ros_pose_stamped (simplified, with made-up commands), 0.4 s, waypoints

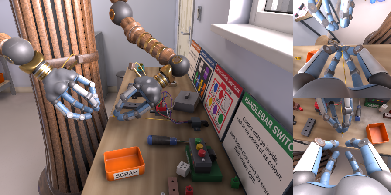R 424 -52 930, 30 60 -74, 41 -79 -47, 36, tips 0 -28 178, 28 0 179, 0 28 178, -28 0 179. L 468 35 898, -18 -83 -54, -96 2 29, 7, tips 0 13 179, 13 0 179, -1 -13 179, -14 0 179. Base. Camera 1069 -254 1275, -75 51 -43, 57 82 -1
right_pose: {position: {x: 0.4241, y: -0.0522, z: 0.9300}, orientation: {x: -0.921, y: -0.154, z: -0.212, w: 0.289}}
right_gripper: {position: 0.0362}
right_thumb: {thumb_x: 0.0000, thumb_y: -0.0279, thumb_z: 0.1784}
right_index: {index_x: 0.0278, index_y: 0.0003, index_z: 0.1787}
right_middle: {middle_x: -0.0002, middle_y: 0.0279, middle_z: 0.1783}
right_ring: {ring_x: -0.0279, ring_y: -0.0001, ring_z: 0.1786}
left_pose: {position: {x: 0.4676, y: 0.0354, z: 0.8984}, orientation: {x: 0.660, y: -0.577, z: 0.234, w: 0.421}}
left_gripper: {position: 0.0069}
left_thumb: {thumb_x: 0.0000, thumb_y: 0.0131, thumb_z: 0.1790}
left_index: {index_x: 0.0126, index_y: -0.0003, index_z: 0.1789}
left_middle: {middle_x: -0.0008, middle_y: -0.0134, middle_z: 0.1794}
left_ring: {ring_x: -0.0139, ring_y: -0.0003, ring_z: 0.1794}
base: {forward: 0.0000, left: 0.0000, turn_left: 0.000}

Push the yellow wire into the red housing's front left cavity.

right_pose: {position: {x: 0.4238, y: -0.0532, z: 0.9306}, orientation: {x: -0.921, y: -0.154, z: -0.212, w: 0.289}}
right_gripper: {position: 0.0365}
right_thumb: {thumb_x: 0.0000, thumb_y: -0.0284, thumb_z: 0.1785}
right_index: {index_x: 0.0282, index_y: 0.0002, index_z: 0.1787}
right_middle: {middle_x: -0.0009, middle_y: 0.0286, middle_z: 0.1784}
right_ring: {ring_x: -0.0285, ring_y: 0.0007, ring_z: 0.1785}
left_pose: {position: {x: 0.4735, y: 0.0488, z: 0.9016}, orientation: {x: 0.659, y: -0.577, z: 0.234, w: 0.422}}
left_gripper: {position: 0.0034}
left_thumb: {thumb_x: 0.0000, thumb_y: 0.0122, thumb_z: 0.1791}
left_index: {index_x: 0.0121, index_y: -0.0003, index_z: 0.1794}
left_middle: {middle_x: 0.0003, middle_y: -0.0102, middle_z: 0.1775}
left_ring: {ring_x: -0.0098, ring_y: 0.0010, ring_z: 0.1775}
base: {forward: 0.0002, left: -0.0001, turn_left: -0.001}
